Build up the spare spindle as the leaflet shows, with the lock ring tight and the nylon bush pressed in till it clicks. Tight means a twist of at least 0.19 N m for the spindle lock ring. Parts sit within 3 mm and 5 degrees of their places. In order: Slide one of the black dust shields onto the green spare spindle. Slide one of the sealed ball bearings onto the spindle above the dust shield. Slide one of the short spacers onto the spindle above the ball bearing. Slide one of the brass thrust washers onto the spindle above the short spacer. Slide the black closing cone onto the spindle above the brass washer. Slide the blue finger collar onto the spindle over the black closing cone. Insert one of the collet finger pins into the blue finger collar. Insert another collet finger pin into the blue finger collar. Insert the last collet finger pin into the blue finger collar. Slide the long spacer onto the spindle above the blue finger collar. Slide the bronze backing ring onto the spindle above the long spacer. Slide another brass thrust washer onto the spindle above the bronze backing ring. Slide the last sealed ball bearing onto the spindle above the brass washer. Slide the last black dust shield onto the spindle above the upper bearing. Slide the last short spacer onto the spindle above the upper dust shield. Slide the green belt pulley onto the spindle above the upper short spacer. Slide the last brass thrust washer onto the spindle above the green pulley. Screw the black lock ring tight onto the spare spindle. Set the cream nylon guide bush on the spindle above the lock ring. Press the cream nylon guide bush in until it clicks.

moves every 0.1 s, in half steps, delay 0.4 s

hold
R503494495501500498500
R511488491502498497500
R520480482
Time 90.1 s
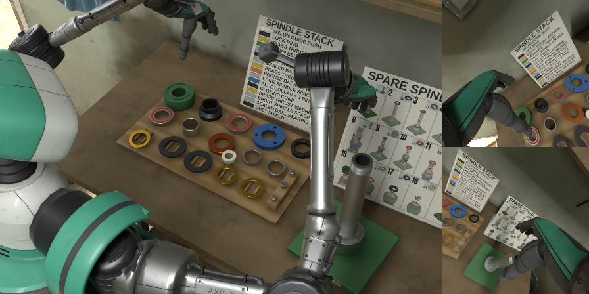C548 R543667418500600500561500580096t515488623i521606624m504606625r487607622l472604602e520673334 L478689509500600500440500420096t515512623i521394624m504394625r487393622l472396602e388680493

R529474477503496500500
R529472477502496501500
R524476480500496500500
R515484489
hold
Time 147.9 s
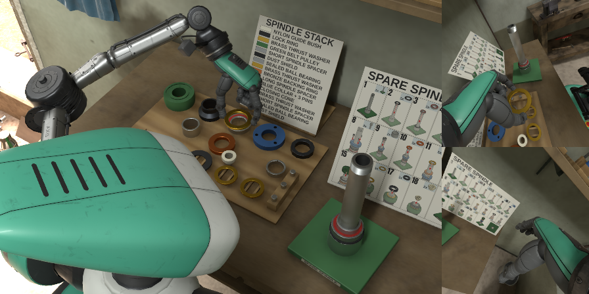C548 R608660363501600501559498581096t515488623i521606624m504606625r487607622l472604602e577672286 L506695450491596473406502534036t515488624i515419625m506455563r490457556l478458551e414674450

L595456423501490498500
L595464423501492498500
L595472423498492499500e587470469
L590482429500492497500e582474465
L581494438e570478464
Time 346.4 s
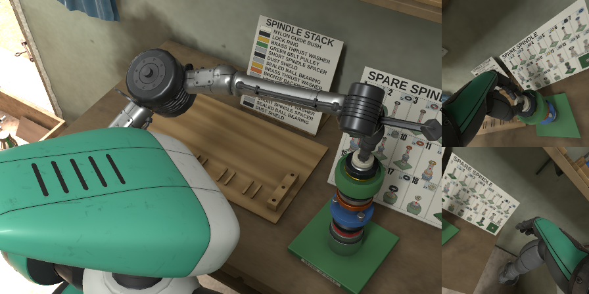C548 R608660363501600501559498581096t515488623i521606624m504606625r487607622l472604602e577672286 L558678409501600501463501407014t515467624i523439626m507439625r490460566l479461560e470643418

Li500496500
hold
hold
hold
L500506500
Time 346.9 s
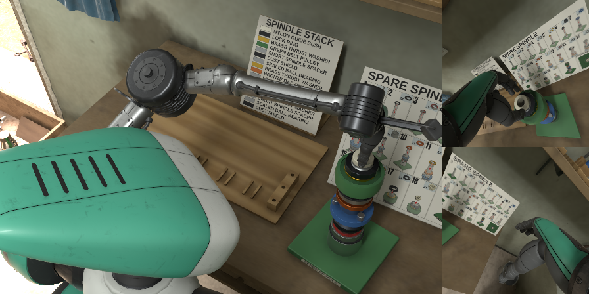C548 R608660363501600501559498581096t515488623i521606624m504606625r487607622l472604602e577672285 L558678409501600501463501407041t515481624i523425626m507425625r490460566l479461560e470643418

L500514500
L500520500
L500520500
L498514499
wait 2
L499500502
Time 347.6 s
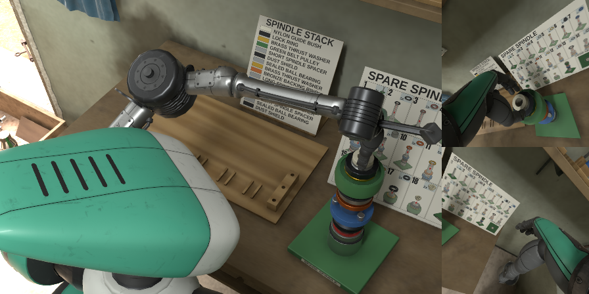C548 R608660363501600501559498581096t515488623i521606624m504606625r487607622l472604602e577672285 L558681409501600501463502407041t515481624i523425626m507425625r490460566l479461560e470644419

hold
L500500500
hold
L500498497
hold
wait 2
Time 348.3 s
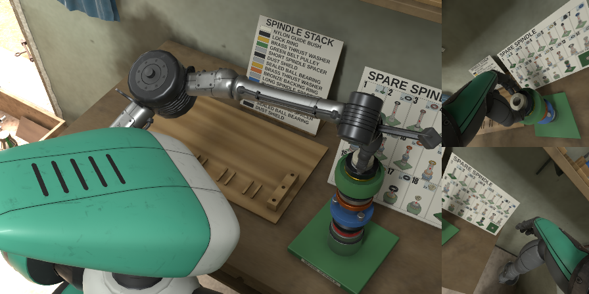C548 R608660363501600501559498581096t515488623i521606624m504606625r487607622l472604602e577672285 L558682409501600501463501407041t515481624i523425626m507425625r490460566l479461560e470644419

Lt500493500i500506500m500506500
Lt500488500i500512500m500512500
Lt500487500i500513500m500512500
Lt500499499i500503499m500501499
Lt501492498m499503498r500500499l500500499
Lt501486496i499504498m499505497r500500497l501500497
Lt501482496i499506498m499508497
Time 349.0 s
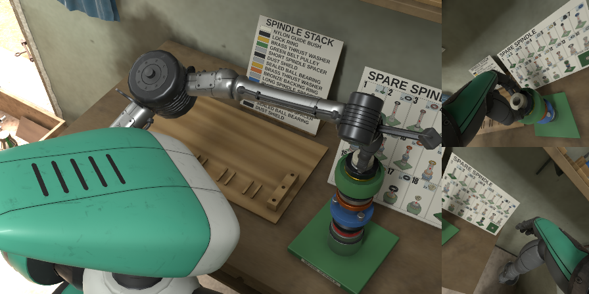C548 R608660363501600501559498581096t515488623i521606624m504606625r487607622l472604602e577672285 L558682409501600501463502407031t515477625i524431626m507430626r490460566l479461560e470644419

Lt501484496i499507498r500500497l501499497
Lt501484496i499508498m500509497r500500497l501500497
Lr500500497
Lr500500497l500500498
L500494500
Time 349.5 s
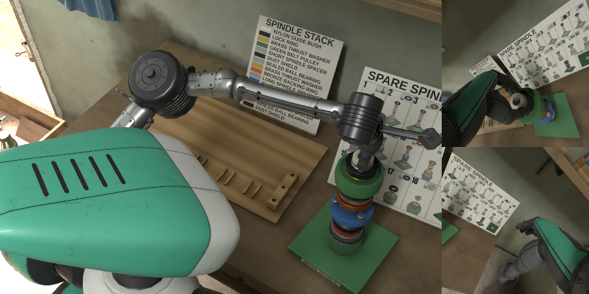C548 R608660363501600501559498581096t515488623i521606624m504606625r487607622l472604602e577672285 L558682409501600501463501407030t515476624i524432625m506430625r490460563l479461557e470644419

L500492500r500499497l500500498
hold
L497492500t501483496l500499498
Lr499499498
hold
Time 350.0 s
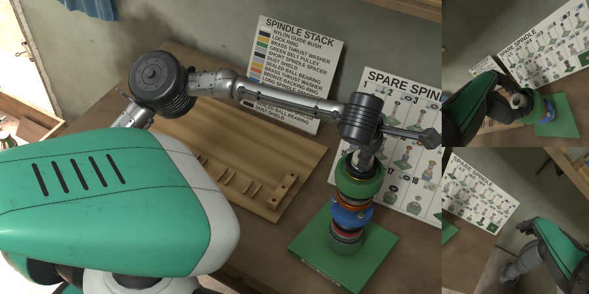C548 R608660363501600501559498581096t515488623i521606624m504606625r487607622l472604602e577672285 L558682409500600501463501407030t515476624i524432625m506430625r490460560l479460554e470644419

Lt500492498i499504499m500505498r500499500
Lt500500499i500499500m500501500r501501501l500501501
Lt500501500m500499500
L498494499t500501500i500498500m500498500
Lt500501500i500498500m500497500
Lt500502500i500497500m500497500
Lt500507500i500492500m500492500r499500503l501500502
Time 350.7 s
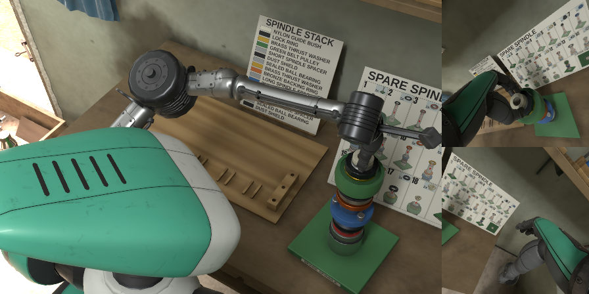C548 R608660363501600501559498581096t515488623i521606624m504606625r487607622l472604602e577672286 L558681409501600501463501407032t515478624i524431625m506430626r491459557l478460552e470644419

Lt500512500i500487500m500488500r499500504l500500503
Lt500511500i500488500r500501504
Lr500500502
Lr500500502l500500502
Lr500500502
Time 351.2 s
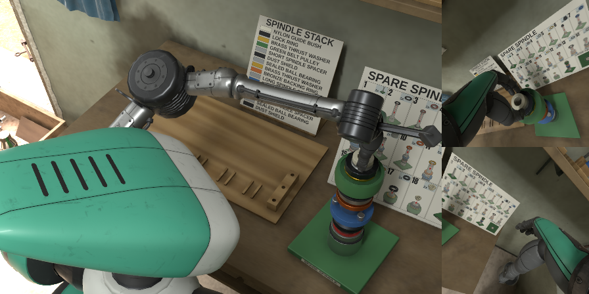C548 R608660363501600501559498581096t515488623i521606624m504606625r487607622l472604602e577672285 L558681409501600501463501407044t515483624i524425625m506423626r490460559l479461554e470644419

Lr500500502
Lr500500502l501500502
Lr500500502
hold
L500498500l500500501
hold
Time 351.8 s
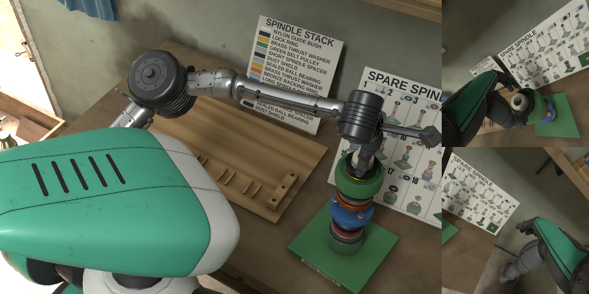C548 R608660363501600501559498581096t515488623i521606624m504606625r487607622l472604602e577672285 L558681409501600501463501407062t515492624i524415625m506415626r490460565l479461558e470644419

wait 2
L497492500
L497480500
L488466503
L474456506e477472501
L453454511e454458509
L435460515e440460521
L423472518e434472534
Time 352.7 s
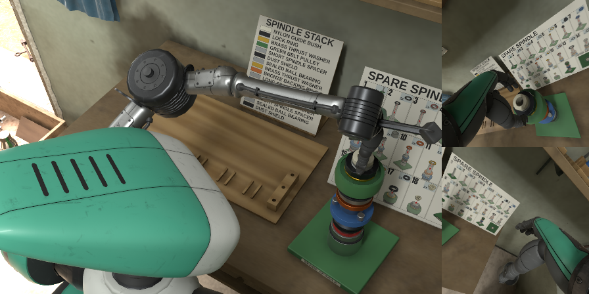C548 R608660363501600501559498581096t515488623i521606624m504606625r487607622l472604602e577672285 L557677409501600501463501407062t515492624i524415625m506415626r490460566l479461559e469643418

L419484521
L422492520
L428494518
L438498515
L450500511
